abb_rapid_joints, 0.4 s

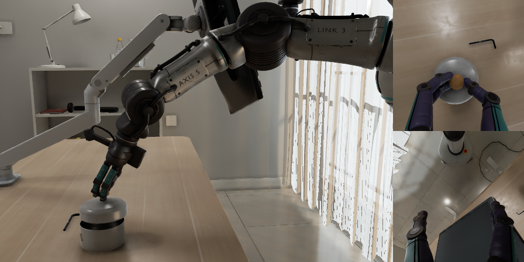R joints 147 -3 47 75 -22 -80 -43, 326 2 1076, 0 0 -100, 0 100 0, 83, tips 0 -50 96, 8 49 97, -8 49 97. L joints 103 19 -36 53 56 -34 56, 449 448 844, 40 19 -90, 47 -88 2, 13, tips 0 11 96, 8 -13 97, -8 -13 96. Torso joints 292. Camera -63 829 1055, 62 -77 -17, -78 -63 -1
T_ROB_R: MoveAbsJ [146.5,-2.9,47.0,74.5,-22.4,-80.1,-43.3], vmax, fine, tool0;
T_ROB_R: g_MoveTo 83.2;
T_ROB_R: Set_thumb [0.0,-49.8,96.1];
T_ROB_R: Set_index [7.6,49.0,96.9];
T_ROB_R: Set_middle [-7.6,49.0,96.9];
T_ROB_L: MoveAbsJ [102.5,18.7,-36.2,53.2,56.3,-34.4,56.1], vmax, fine, tool0;
T_ROB_L: g_MoveTo 13.1;
T_ROB_L: Set_thumb [0.0,11.3,95.9];
T_ROB_L: Set_index [7.6,-12.8,96.8];
T_ROB_L: Set_middle [-7.6,-13.3,96.4];
Set_torso [291.7];

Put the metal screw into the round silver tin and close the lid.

T_ROB_L: MoveAbsJ [102.0,18.9,-35.9,52.3,56.6,-33.9,56.1], vmax, fine, tool0;
T_ROB_L: g_MoveTo 0.0;
T_ROB_L: Set_thumb [0.0,0.4,91.0];
T_ROB_L: Set_index [7.6,-4.4,94.3];
T_ROB_L: Set_middle [-7.6,-4.4,93.2];
